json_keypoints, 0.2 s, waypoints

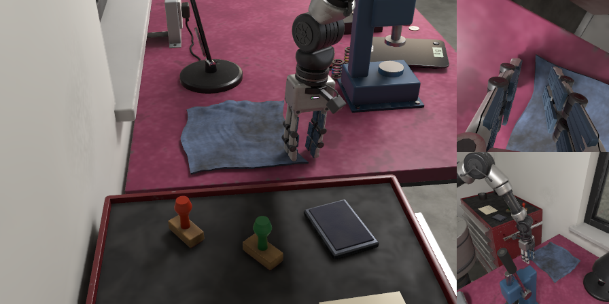R 360 -375 850, 8 2 -100, 99 12 9, 36. Camera 633 531 1519, -10 -80 -59, -99 16 -4
{"arm": {"points": [350.3, -376.3, 969.1, 332.4, -377.9, 847.1, 388.3, -371.1, 851.9]}}

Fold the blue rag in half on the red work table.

{"arm": {"points": [353.1, -375.9, 958.8, 341.4, -377.4, 837.3, 385.9, -371.6, 841.3]}}
